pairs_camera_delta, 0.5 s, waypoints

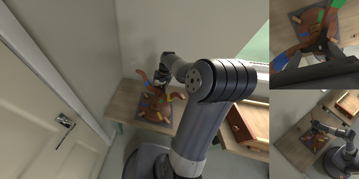R 185 -27 672, -1 67 74, 97 19 -17, 79. Base. Camera 785, 0 -67 -74

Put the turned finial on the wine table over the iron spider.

position x=+23 y=-36 z=-39 rotation rx=-0.7 ry=+0.4 rz=+0.3 grip=-18 | base forward=+0 left=+0 turn_left=+0.0
